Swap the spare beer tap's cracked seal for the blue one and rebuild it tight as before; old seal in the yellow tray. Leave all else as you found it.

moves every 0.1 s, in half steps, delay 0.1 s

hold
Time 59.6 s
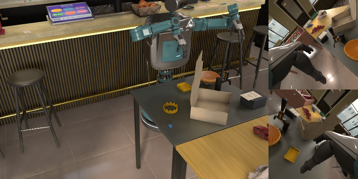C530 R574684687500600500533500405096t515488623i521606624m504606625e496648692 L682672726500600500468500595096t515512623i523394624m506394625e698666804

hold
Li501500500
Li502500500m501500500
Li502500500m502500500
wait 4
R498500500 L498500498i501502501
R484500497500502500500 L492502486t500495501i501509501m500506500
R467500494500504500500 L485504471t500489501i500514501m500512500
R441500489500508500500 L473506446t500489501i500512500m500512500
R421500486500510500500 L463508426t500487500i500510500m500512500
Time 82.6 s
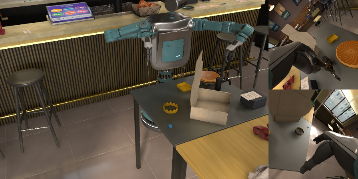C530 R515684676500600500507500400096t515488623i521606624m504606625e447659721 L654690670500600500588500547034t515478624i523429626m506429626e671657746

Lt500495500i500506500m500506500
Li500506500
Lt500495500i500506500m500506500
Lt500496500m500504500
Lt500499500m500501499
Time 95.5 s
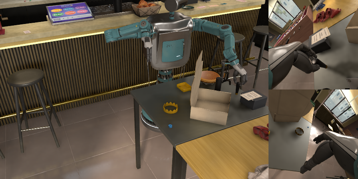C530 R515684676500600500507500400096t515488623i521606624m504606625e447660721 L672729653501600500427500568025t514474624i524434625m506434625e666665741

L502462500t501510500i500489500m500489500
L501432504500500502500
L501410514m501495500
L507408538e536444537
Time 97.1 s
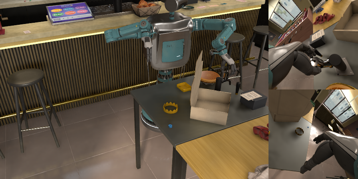C530 R515684676500600500507500400096t515488623i521606624m504606625e447660721 L654716670499600500427500568046t515484624i524423625m507423625e674654749

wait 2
Lt500494500i500505500m500506500
Lt500488500i500511500m500512500
Lt500488500i500512500m500512500
Lt501496500i500501500m500502499
Lt502484496i499506498m499506497
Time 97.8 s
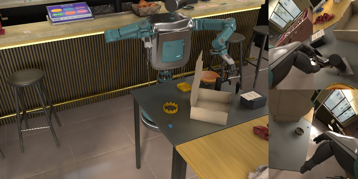C530 R515684676500600500507500400096t515488623i521606624m504606625e447660721 L654716670499600500427500568030t515476625i524431626m507431626e674654749

Lt503469488i498513495m499513493
Lt505461483i498519494m499518492
hold
L502498498500488500500t505462483i497521494m499519493
L502500498500466500500m499519492
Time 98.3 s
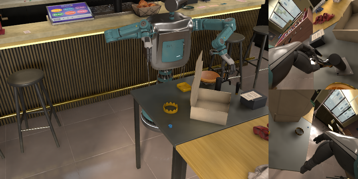C530 R515684676500600500507500400096t515488623i521606624m504606625e447660721 L654716670499600500426499567026t515473624i525431625m506432624e674654749

L502500498500444498500
L502500498500426498500e443504455
L502500500500428500500t511462483i497518494m500519492
L502500502500446500500t512463485i498516495m500518493
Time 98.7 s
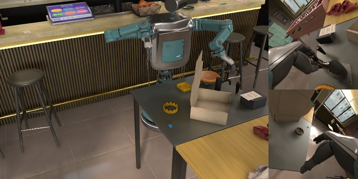C530 R515684676500600500507500400096t515488623i521606624m504606625e447660721 L654716669500600500405500532026t508473624i524434625m505432625e666655743

L502500502500464500500t512465485m500517493
L502500502500470500500t511466486i498515495m499516494
L502500500500472500500t509467487i497515495
L500500500500472498500t507468487m499514495
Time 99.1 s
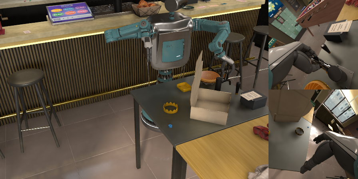C530 R515684676500600500507500400096t515488623i521606624m504606625e447660721 L654716670499600499400499505026t515474624i525432625m506433625e660657738

L502500498500458500500t505468488m500513495
L502500498500436500500t503469488m501512495
L502502498500440500500
L502502498500468498500
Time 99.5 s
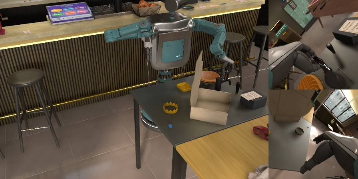C530 R515684676500600500507500400096t515488623i521606624m504606625e447660721 L654716670500600500405499470027t516474624i524432625m506434625e651660733

hold
L502500500500498500500
L502500500500500500500
Lt503475492i498512497m499510497
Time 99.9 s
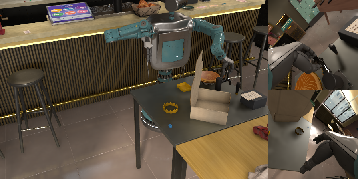C530 R515684676500600500507500400096t515488623i521606624m504606625e447660721 L654716670500600500408500462027t515474624i524432625m507433625e646662731

L502502498t501491498i499504499m500503499
L503502496t500501500i500499500m500499500
Lt500501500i500499500
L504502499t500501500i500498500m500498500
L508502501t500501500i500497500m500498500
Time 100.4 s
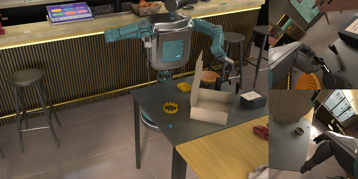C530 R515684676500600500507500400096t515488623i521606624m504606625e447660721 L654716670500600500407500462031t515477624i524431625m506432625e645662731

L514500499500504500500t501505500i500494500m500494500
L533498473500522500500t501510499i500490500m500489500
L554500451500542500500t501511499i500490500m500489500e494498499
L563500467500554500500t501507499i500494500e542484516
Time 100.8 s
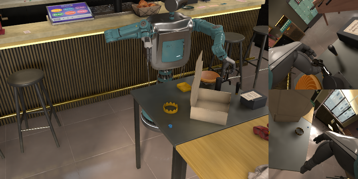C530 R515684676500600500507500400096t515488623i521606624m504606625e447660721 L658716668500600500405500468045t515485625i524425625m506426625e646662731

L561498501500558498500t500502500
L537498529500558500500t500498500
L503498537500556502500t500497501
L472500532500556502500
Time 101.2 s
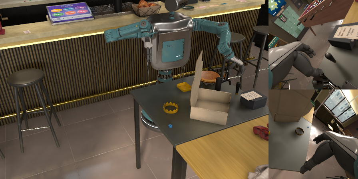C530 R515684676500600500507500400096t515488623i521606624m504606625e447660721 L669716666500600500400500507056t516489624i524419625m506419625e661658739

L454502518500556500500t497502500
L444502496500558500500t498507500e519490518
L442500471500558500500t501509501e500490502
L454498451500556502500t504508501
